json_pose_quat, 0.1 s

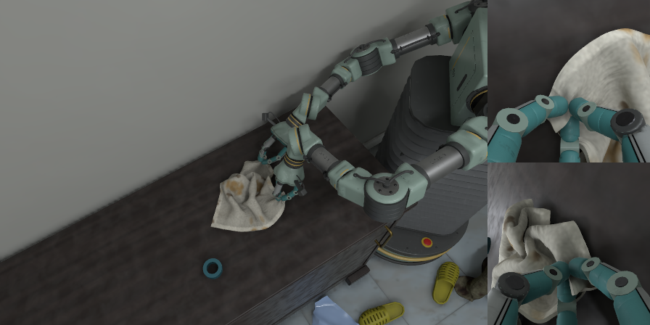R 654 268 852, 54 62 -56, -37 -43 -83, 2, tips 0 -7 147, 9 3 149, -9 3 149. L 563 398 857, 18 33 -93, 43 82 37, 4, tips 0 9 148, 9 -4 148, -10 -4 147. Camera 462 896 1908, 20 -48 -85, -96 -26 -9
{"right": {"position": [0.654, 0.268, 0.852], "rotation": [0.438, -0.828, 0.308, -0.165], "gripper": 0.002, "thumb": [0.000, -0.007, 0.147], "index": [0.009, 0.003, 0.149], "middle": [-0.009, 0.003, 0.149]}, "left": {"position": [0.563, 0.398, 0.857], "rotation": [0.046, 0.236, 0.953, 0.184], "gripper": 0.004, "thumb": [0.000, 0.009, 0.148], "index": [0.009, -0.004, 0.148], "middle": [-0.010, -0.004, 0.147]}}

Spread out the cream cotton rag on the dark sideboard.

{"right": {"position": [0.652, 0.268, 0.855], "rotation": [0.438, -0.828, 0.308, -0.164], "gripper": 0.009, "thumb": [0.000, 0.008, 0.139], "index": [-0.012, -0.007, 0.134], "middle": [0.013, -0.008, 0.134]}, "left": {"position": [0.562, 0.398, 0.859], "gripper": 0.005, "thumb": [0.000, -0.007, 0.139], "index": [-0.011, 0.007, 0.135], "middle": [0.010, 0.005, 0.136]}}
